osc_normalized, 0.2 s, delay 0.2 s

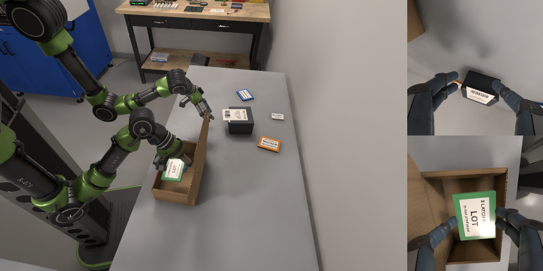R 418 -135 110, -1 1 -100, -95 32 2, 64, tips 0 -39 145, 12 42 146, -12 42 146. L 607 141 91, 53 -31 -79, 18 95 -25, 60, tips 0 39 145, 12 -38 146, -12 -38 146. Base. Camera 450 -555 753, 12 65 -75, 98 -18 0

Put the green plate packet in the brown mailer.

[0.001, -0.006, -0.172, 0.000, 0.000, 0.000, 0.21, 0.000, 0.000, 0.000, 0.000, 0.000, 0.000, 0.000, 0.000, 0.000, 0.000, 0.000, 0.000, 0.000, 0.000, 0.000, 0.04, 0.000, 0.000, 0.000, 0.000, 0.000, 0.000, 0.000, 0.000, 0.000, 0.000, 0.000, 0.000]
